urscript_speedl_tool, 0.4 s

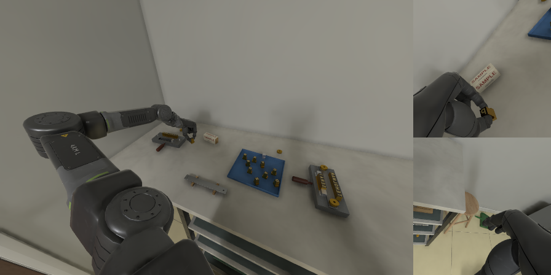R 457 261 -246, 0 100 0, 82 0 57, 96, tips 15 -12 123, 21 106 124, 4 106 125, -13 107 122, -28 104 102. L -107 415 597, 6 100 5, -74 8 -66, 2, tips 15 -34 124, 16 -58 126, 6 -45 63, -10 -42 56, -22 -42 51. Base. Head 56 32. Camera 502, -4 57 82, 100 7 0

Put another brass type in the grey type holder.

speedl(in_tool([0.000, 0.000, 0.000, 0.00, 0.00, 0.00]), a=5) # right
rq_move(0) # right
set_thumb([0.000, 0.000, 0.000]) # right
set_index([0.000, 0.000, 0.000]) # right
set_middle([0.000, 0.000, 0.000]) # right
set_ring([0.000, 0.000, 0.000]) # right
set_little([0.000, 0.000, 0.000]) # right
speedl(in_tool([-0.234, 0.080, -0.003, 0.10, -0.08, -0.68]), a=5) # left
rq_move(255) # left
set_thumb([0.000, 0.000, 0.000]) # left
set_index([0.000, 0.000, 0.000]) # left
set_middle([0.000, 0.000, 0.000]) # left
set_ring([0.000, 0.000, 0.000]) # left
set_little([0.000, 0.000, 0.000]) # left
set_base([0.000, 0.000, 0.000])
set_head([0.00, 0.00])
